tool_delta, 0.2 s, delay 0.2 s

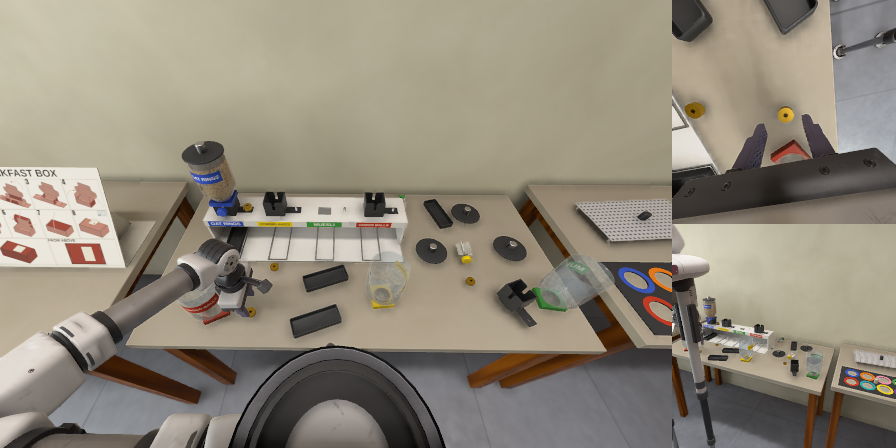R -243 665 299, 1 100 0, -1 0 -100, 49. Base. Head 1 49. Camera 735, 0 75 66, 100 0 0

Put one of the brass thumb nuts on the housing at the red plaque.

R497501523500499501500 B500500500
